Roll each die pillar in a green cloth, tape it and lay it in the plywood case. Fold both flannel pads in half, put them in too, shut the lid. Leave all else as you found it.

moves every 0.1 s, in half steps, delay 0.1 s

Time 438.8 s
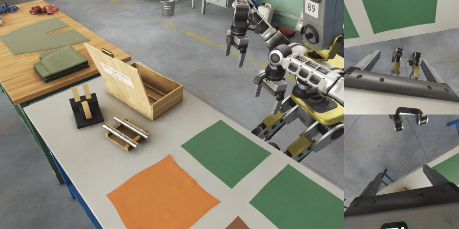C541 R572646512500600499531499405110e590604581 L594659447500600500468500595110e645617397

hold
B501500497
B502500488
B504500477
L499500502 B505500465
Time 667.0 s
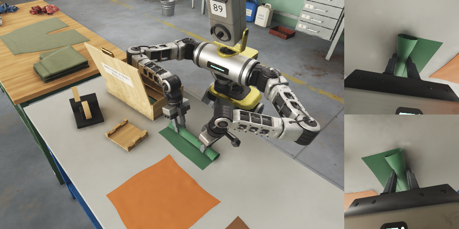C541 R510694446517596480575500566027e458643515 L534693418483597520425501434027e615653404

R513500511 L513500511
R520500519 L519500516
R525500521 L523500520
R526500524 L526500524
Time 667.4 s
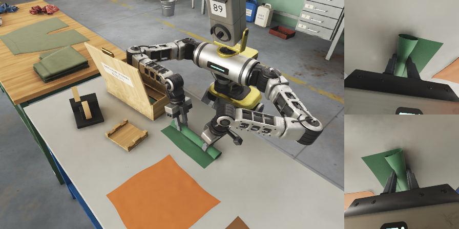C541 R513694449517596480575501566027e458643516 L537693421483597520425501434027e617654405

R526500524 L526500524
R526500524 L526498524
R526500524 L527498522
R526498524 L525500521
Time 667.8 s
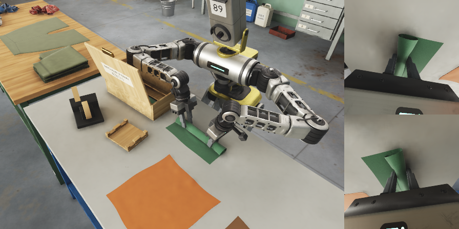C541 R518694454517596480575500566027e458642516 L543693426483597520425501434027e622654406

R526498524 L525498521
R526500524 L527498522
R525500521e504486497 L525498521
R522498520e504488497 L521498517
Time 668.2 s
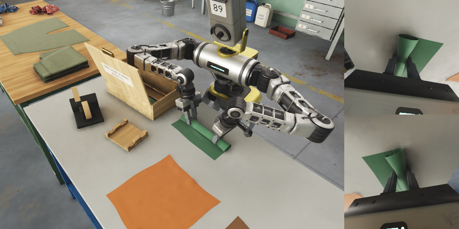C541 R524693459517596480575501566027e459642515 L549693431483597520425501434027e627653407

R515498514 L513498513e516492504
R507500508 L508498506
hold
hold
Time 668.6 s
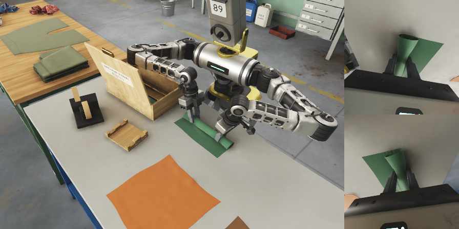C541 R527693461517596480575501566027e459640515 L551693433483597520425501434027e630652408

L500498500500500500510
L500496500
L500486500
L500478500
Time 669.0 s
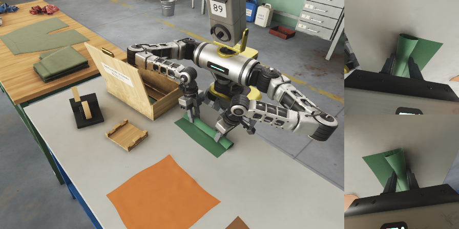C541 R527693461517596480575500566027e459640515 L551693433483596520425501434037e630652408

L501470503
L504468504500500500483
L513480513
L522492520500500500496
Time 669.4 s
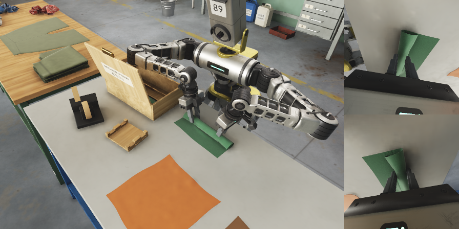C541 R527693461517596480575500566027e459640515 L552686434483596520425501434020e630650408

L521502517
L513508511
L504512504
L502512501
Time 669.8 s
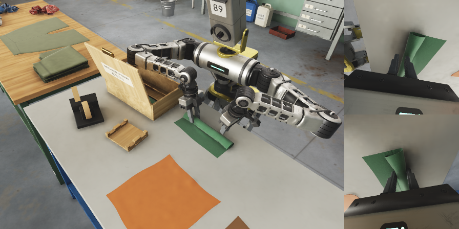C541 R527693461517596480575500566027e459640515 L556687437483596520425501434016e633650409

L500510500
R500498500502500501510 L500508500
R500498500502500501509 L500506500
R500496500
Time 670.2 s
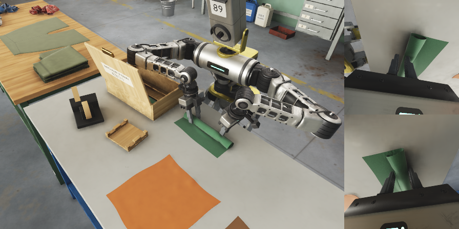C541 R527693461517597481575500566037e459640515 L556689437483596520425501434016e633651409

R500488500
R500478500
R502470501
R505468503500500500484
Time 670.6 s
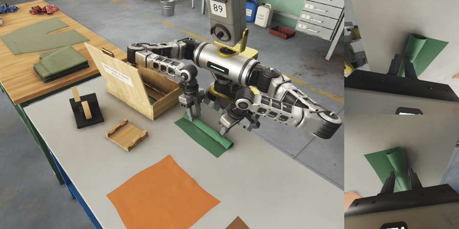C541 R527691461517597480575500566036e460639515 L556689437483596520425501434016e634651409

R514478512
R520494519500500500496
R518504518
R513508511
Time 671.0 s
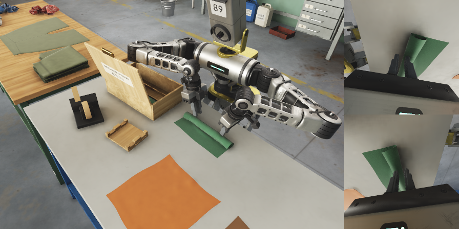C541 R530686464517597480575500566016e460636514 L556689437483596520425501434016e634651409

R506510505
R502512501
R500512500
R500508500 L498500499
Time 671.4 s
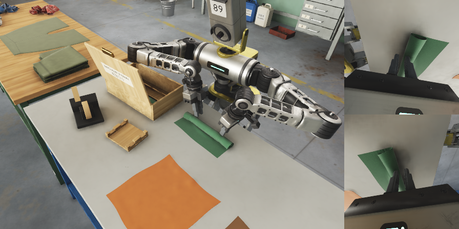C541 R531689465517597480575500566016e461637514 L556689437483596520425501434016e634651409

R496504496 L494500495
R487500489 L489498490
R485500486 L486500488
R485502486 L486500488
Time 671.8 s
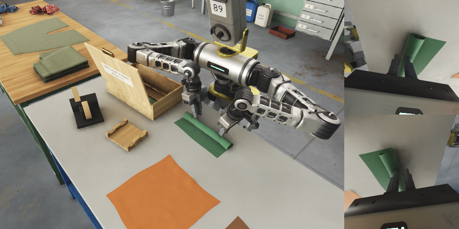C541 R529689463517597480575500566016e460637514 L554689436483596520425501434016e632651409

R486502488 L487502487
R486504488 L487502487
R487504487 L486502488
R485504486 L486504488
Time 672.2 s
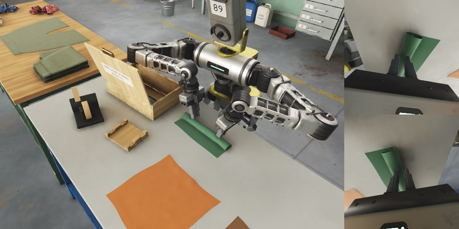C541 R527689461517596480575500566016e460638515 L551689433483596520425501434016e630651408

R484506488 L487504487
R486506488 L487504487
R486506488 L487506487
R486508488 L486506488
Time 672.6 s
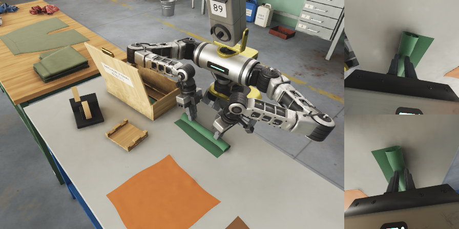C541 R524689458517596480575501566016e459639515 L548689430483596520425501434016e627652407

R484506488 L486504488
R486502488 L487502489
R486500488 L488498488
R487500487 L487498487
